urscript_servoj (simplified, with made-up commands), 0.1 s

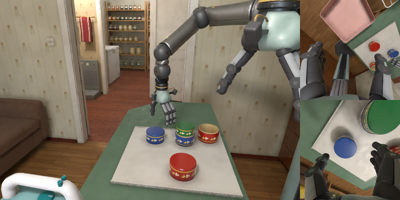R joints 67 91 -99 95 -58 -2 3, 334 -593 138, 0 1 -100, -1 100 1, 110, tips 0 -65 145, 23 63 147, 0 63 147, -23 63 147. L joints 123 -10 -118 69 -70 42 -101, 555 -86 440, 0 0 -100, 0 -100 0, 126, tips 0 76 145, 23 -74 147, 0 -74 147, -23 -74 147. Torso joints 899. Base. Camera 932 54 564, -59 -73 -36, -78 63 0
right: servoj([1.1722, 1.5915, -1.7243, 1.6645, -1.0179, -0.0389, 0.0500])
right: rq_move(32)
right: set_thumb([0.000, -0.065, 0.145])
right: set_index([0.023, 0.063, 0.147])
right: set_middle([0.000, 0.063, 0.147])
right: set_ring([-0.023, 0.063, 0.147])
left: servoj([2.1400, -0.1714, -2.0531, 1.2094, -1.2240, 0.7247, -1.7715])
left: rq_move(0)
left: set_thumb([0.000, 0.076, 0.145])
left: set_index([0.023, -0.074, 0.147])
left: set_middle([0.000, -0.074, 0.147])
left: set_ring([-0.023, -0.074, 0.147])
set_torso([0.899])
set_base([0.000, 0.000, 0.0000])

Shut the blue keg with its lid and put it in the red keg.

right: servoj([1.1390, 1.5138, -1.7374, 1.5287, -0.9683, -0.0052, 0.0064])
right: set_index([0.023, 0.064, 0.147])
left: servoj([2.1421, -0.1657, -2.0484, 1.2186, -1.2247, 0.7211, -1.7677])
set_base([0.000, 0.000, -0.0003])
